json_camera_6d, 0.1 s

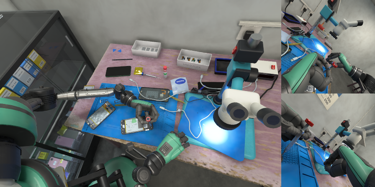R 158 183 624, 61 6 79, 46 -84 -29, 0, tips 13 40 123, 21 48 125, 4 50 125, -12 51 122, -28 53 109. L 41 134 638, 22 89 -40, -97 25 1, 0, tips 18 -38 106, 19 -54 107, 7 -45 63, -10 -43 56, -22 -41 51. Camera 694, -15 -52 -84
{"right": {"position": [0.158, 0.183, 0.624], "rotation": [-0.648, -0.544, 0.533, 0.462, -0.837, -0.293], "gripper": 0.000, "thumb": [0.013, 0.040, 0.123], "index": [0.021, 0.048, 0.125], "middle": [0.004, 0.050, 0.125], "ring": [-0.012, 0.051, 0.122], "little": [-0.028, 0.053, 0.109]}, "left": {"position": [0.041, 0.134, 0.638], "rotation": [-0.109, -0.390, -0.914, -0.969, 0.246, 0.010], "gripper": 0.000, "thumb": [0.018, -0.038, 0.106], "index": [0.019, -0.054, 0.107], "middle": [0.007, -0.045, 0.063], "ring": [-0.010, -0.043, 0.056], "little": [-0.022, -0.041, 0.051]}}

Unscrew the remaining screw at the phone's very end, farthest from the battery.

{"right": {"position": [0.159, 0.183, 0.625], "rotation": [-0.648, -0.544, 0.534, 0.462, -0.837, -0.293], "gripper": 0.000, "thumb": [0.015, 0.042, 0.123], "index": [0.022, 0.051, 0.125], "middle": [0.004, 0.050, 0.125], "ring": [-0.012, 0.051, 0.122], "little": [-0.028, 0.053, 0.109]}, "left": {"position": [0.044, 0.134, 0.640], "rotation": [-0.090, -0.403, -0.911, -0.932, 0.357, -0.066], "gripper": 0.000, "thumb": [0.020, -0.052, 0.098], "index": [0.022, -0.040, 0.096], "middle": [0.007, -0.045, 0.063], "ring": [-0.011, -0.043, 0.056], "little": [-0.021, -0.041, 0.052]}}
